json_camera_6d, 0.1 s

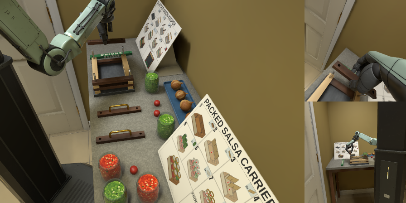R -247 -320 1130, -2 73 68, -23 -66 71, 20, tips 20 37 148, 31 76 150, 8 76 150, -14 52 67. Base. Camera 711, 2 -73 -68
{"arm": {"position": [-0.247, -0.320, 1.130], "rotation": [-0.973, 0.145, -0.178, -0.229, -0.663, 0.712], "gripper": 0.020, "thumb": [0.020, 0.037, 0.148], "index": [0.031, 0.076, 0.150], "middle": [0.008, 0.076, 0.150], "ring": [-0.014, 0.052, 0.067]}, "base": [0.000, 0.000, 0.000]}

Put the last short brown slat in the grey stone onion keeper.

{"arm": {"position": [-0.245, -0.316, 1.132], "rotation": [-0.970, 0.156, -0.185, -0.242, -0.664, 0.707], "gripper": 0.005, "thumb": [0.022, 0.062, 0.140], "index": [0.028, 0.064, 0.146], "middle": [0.007, 0.063, 0.145], "ring": [-0.014, 0.052, 0.067]}, "base": [0.000, 0.000, 0.000]}
